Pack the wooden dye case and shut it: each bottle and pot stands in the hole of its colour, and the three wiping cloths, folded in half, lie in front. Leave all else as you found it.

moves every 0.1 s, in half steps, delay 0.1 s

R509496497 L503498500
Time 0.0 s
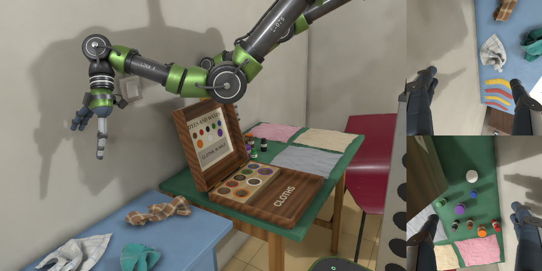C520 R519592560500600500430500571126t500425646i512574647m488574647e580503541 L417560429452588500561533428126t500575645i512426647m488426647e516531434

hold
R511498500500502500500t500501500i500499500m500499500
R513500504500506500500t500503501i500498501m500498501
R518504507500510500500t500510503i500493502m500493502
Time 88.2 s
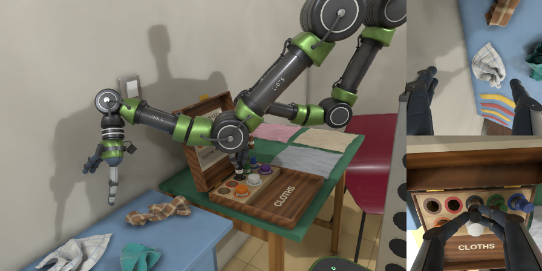C520 R524620491500600503558498581013t500484645i512515646m488514646e619583506 L417595429452588500561533428126t500575645i512426647m488426647e515566435

R503512500
R503514500
R503514500
R503514500
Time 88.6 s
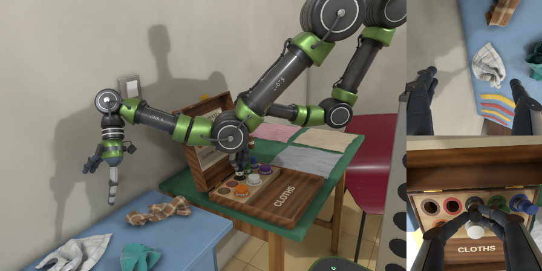C520 R524623491500600503558498581013t500484645i512515646m488514646e620583506 L417595429452588500561533428126t500575645i512426647m488426647e515566435

R503512500
R503512500
R503510500501500501500
hold
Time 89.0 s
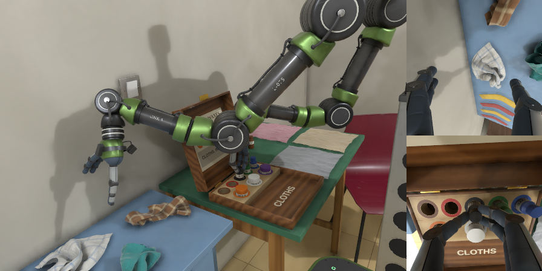C520 R524625491500600503558498581013t500484645i512515646m488514646e620583506 L417595429452588500561533428126t500575645i512426647m488426647e515566435

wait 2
R503500500t500507498i500493497m500494498
Rt500502499i500498499m500498499
Rt500499500i500501500m500501500
Rt500498500i500502500m500502500
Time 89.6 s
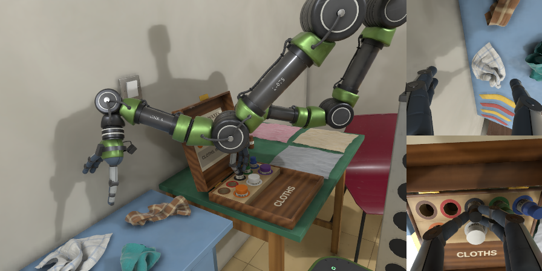C520 R524626491500600503558497581016t500483645i512517646m488516646e621583506 L417595429452588500561533428126t500575645i512426647m488426647e515566435

Rt500497500i500503500m500503500
Rt500496500i500504500m500504500
hold
Rm500503500
R503496500
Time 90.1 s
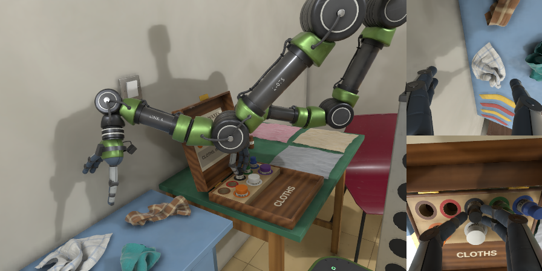C520 R524626491500600503558497581024t500479645i512520646m488520646e621583506 L417595429452588500561533428126t500575645i512426647m488426647e515566435

R503490500t500499500
R503484500
R503474500
R501466499
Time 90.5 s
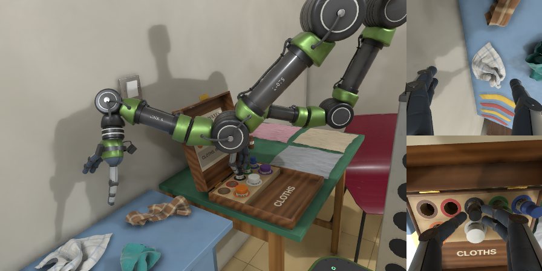C520 R525624491500600503558497581025t500478645i512521647m488521646e620583506 L417595429452588500561533428126t500575645i512426647m488426647e515566435

R501466499
R503472500
R503482500
hold
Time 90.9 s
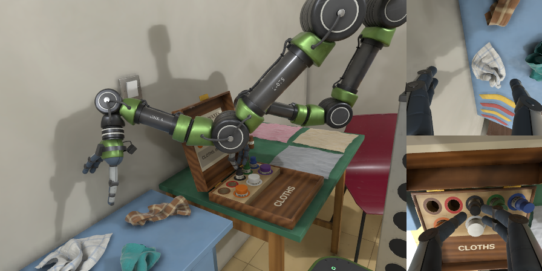C520 R524619491500600503558497581025t500478645i512521647m488521646e619583506 L417595429452588500561533428126t500575645i512426647m488426647e515566435

hold
hold
R507498504
R514496509t500499500i500501500m500501500
R525494517499500499500
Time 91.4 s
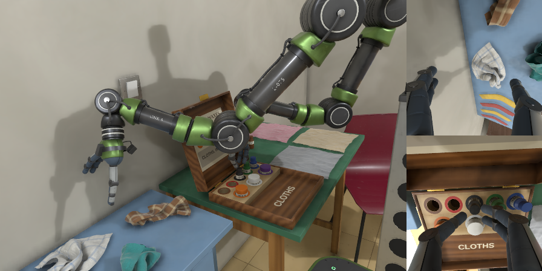C520 R525619492500600503558497581026t500478645i512521647m488521646e620583506 L417595429452588500561533428126t500575645i512426647m488426647e515566435

R536490523497500500500t500498500i500502500m500502500
R550488538
R562484546497500500500i500502500m500502500
R571486556497502500500i500501500
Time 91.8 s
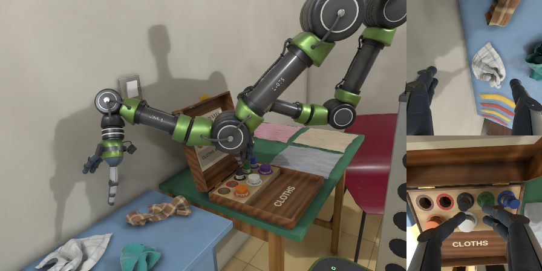C520 R532617497500600502558499581029t500476645i512523647m488522646e626585508 L417595429452588500561533428126t500575645i512426647m488426647e515566435

R577488565497504500500
R578492572497506500500
R578496575499506499500t500499500i500501500
R577498576499506499500
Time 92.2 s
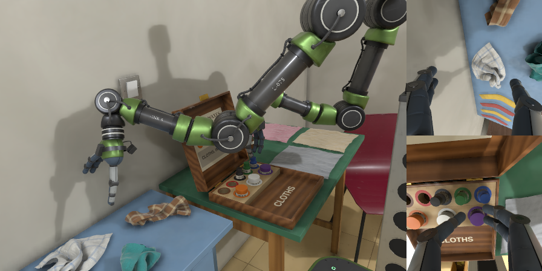C520 R545616509500600500560500580030t500476645i512523647m488523646e637589510 L417595429452588500561533428126t500575645i512426647m488426647e515566435

R574498576501508499500
R565498579501508499500
R555500583
R538502588500504500500
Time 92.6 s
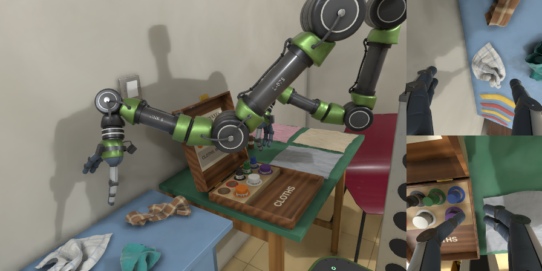C520 R556615522500600500564500577031t500475645i512524647m488523646e645590511 L417595429452588500561533428126t500575645i512426647m488426647e515566435

R521502594
R503502598
R491502600501502499500
R484502602
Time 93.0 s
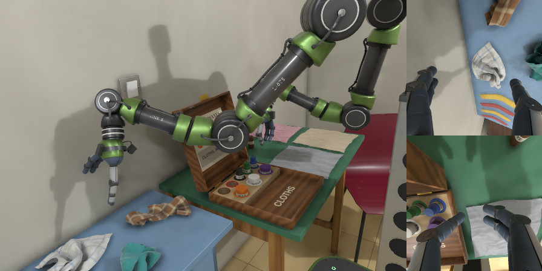C520 R558616539500600499565501576031t500475645i512524647m488523646e642589515 L417595429452588500561533428126t500575645i512426647m488426647e515566435

R481502604
R481502604
R480502603
R483504597
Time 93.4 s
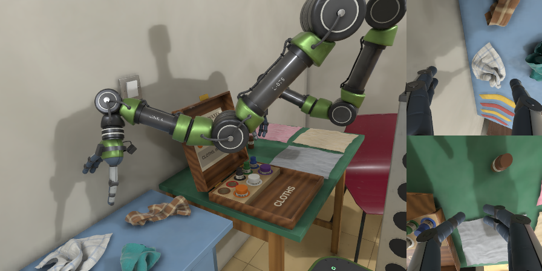C520 R554617556501600499565500576031t500475645i512524647m488523646e634586523 L417595429452588500561533428126t500575645i512426647m488426647e515566435

R483506592
R486510580
R486514569
R491518556
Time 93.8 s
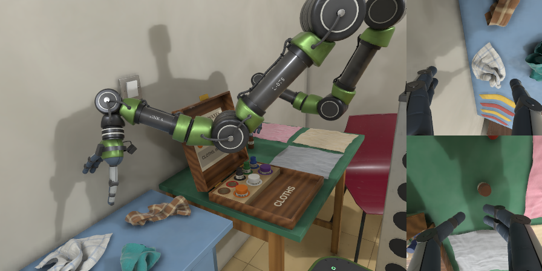C520 R551619571501600499565500576031t500475645i512524647m488523646e628583531 L417595429452588500561533428126t500575645i512426647m488426647e515566435

R494520545
R494522534
R495524524
R498524516
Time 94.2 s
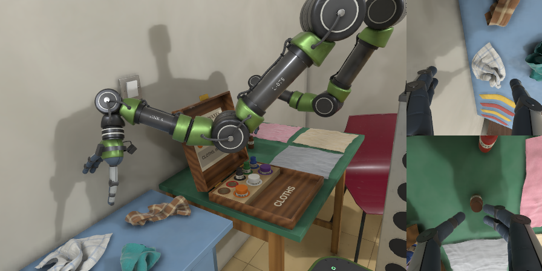C520 R550623578501600500565500576031t500475645i512524647m488523646e625581535 L417595429452588500561533428126t500575645i512426647m488426647e515566435

R501522507
R503520503
R503516500
R503510500
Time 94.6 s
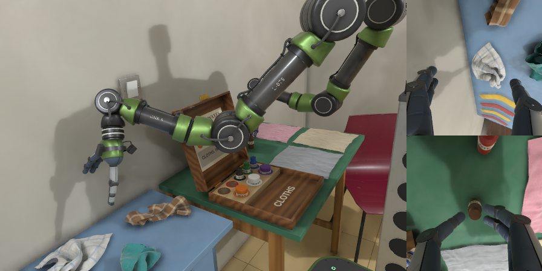C520 R549626579500600500565500576031t500475645i512524647m488523646e625581535 L417595429452588500561533428126t500575645i512426647m488426647e515566435

R503506500
hold
hold
R503500500
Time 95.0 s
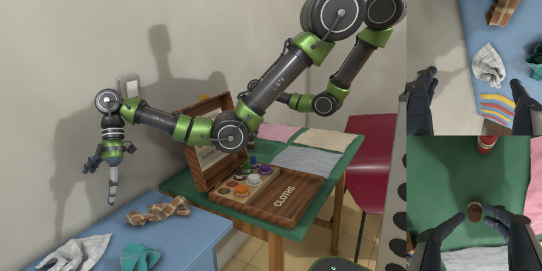C520 R549627579500600500565500576031t500475645i512524647m488523646e626581535 L417595429452588500561533428126t500575645i512426647m488426647e515566435

Rt500505500i500495500m500495500
hold
Rt500505500i500495500
Rt500505500i500495500m500495500
Rt500505500i500495500m500495500
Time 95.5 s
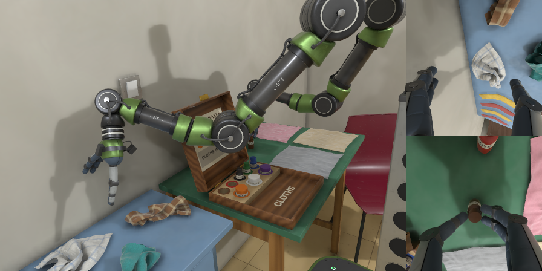C520 R549627579500600500565500576021t500481645i512519647m488518646e626581535 L417595429452588500561533428126t500575645i512426647m488426647e515566435

Rt500505500i500495500
Rt500503500i500495500m500495500
Rt500503499i500498499m500498499
Rt500507497i500495498m500496498
Rt500511495i500493497m500493497
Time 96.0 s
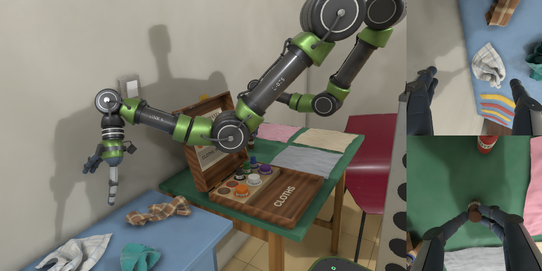C520 R549627579500600500565500576015t500483646i512516647m488515647e626581535 L417595429452588500561533428126t500575645i512426647m488426647e515566435

Ri500492497m500492497
Rt500510496i500491497m500491497
hold
hold
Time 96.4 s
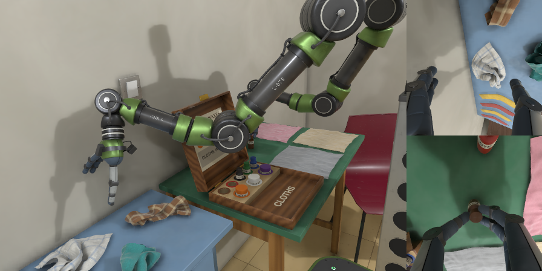C520 R549627579500600500565500576013t500485645i512516647m488515646e626581535 L417595429452588500561533428126t500575645i512426647m488426647e515566435

R503496500
R503492500
R503488500
R501482499
R504476493
R507468482
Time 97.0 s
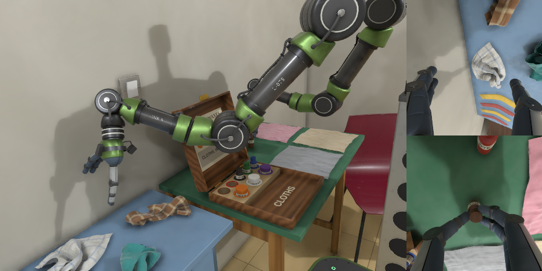C520 R549625579500600500565500576013t500485645i512516647m488515646e625581535 L417595429452588500561533428126t500575645i512426647m488426647e515566435

R512462463
R516458445
R519456428
R524456413
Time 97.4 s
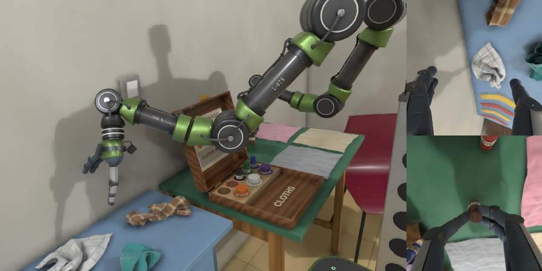C520 R551619572500600500565500576013t500485645i512516647m488515646e628583531 L417595429452588500561533428126t500575645i512426647m488426647e515566435

R525458406
R526460400
R526466400
R523472397
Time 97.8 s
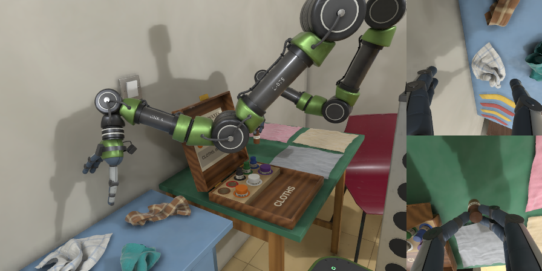C520 R555612556500600501565499576013t500485645i512516647m488515646e634587523 L417595429452588500561533428126t500575645i512426647m488426647e515566435

R521478396
R520480394
R519482396
R516484396
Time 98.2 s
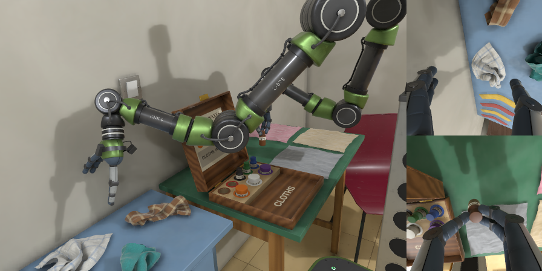C520 R558608538500600501565499576013t500485645i512516647m488515646e640589515 L417595429452588500561533428126t500575645i512426647m488426647e515566435

R503488397
R487490401
R469492408499502501500
R453494412
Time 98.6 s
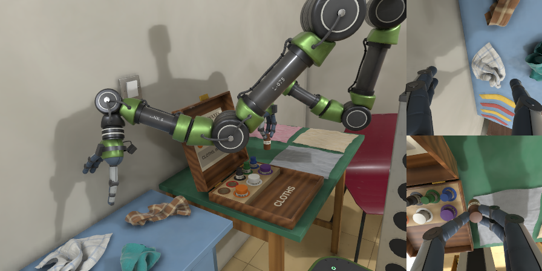C520 R557606521501600501565499576013t500485645i512516647m488515646e642590511 L417595429452588500561533428126t500575645i512426647m488426647e515566435

R442496414
R435496416499502501500t500508497i500490496
R433498414499504501500
R432498416
